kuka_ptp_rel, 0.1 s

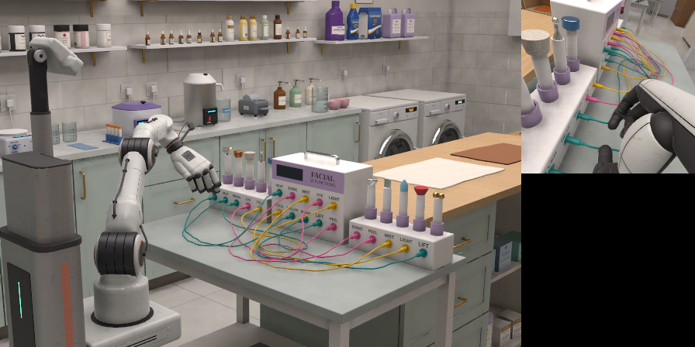R joints -43 46 48 -81 122 102, 683 339 92, 40 1 -91, -8 -100 -5, 17, tips 24 40 154, 24 93 156, 9 63 99, -14 58 87, -30 55 79. Torso joints 309. Base. Camera -1011 -1597 746, 69 69 -22, 70 -71 0

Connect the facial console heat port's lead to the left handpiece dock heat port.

PTP_REL {A1 -0.84, A2 -2.94, A3 2.83, A4 -0.46, A5 1.01, A6 -0.04}
GRIP(25.1)
SET_middle({middle_x 0.0, middle_y 0.9, middle_z 1.4})
SET_ring({ring_x 0.1, ring_y 0.0, ring_z 1.1})
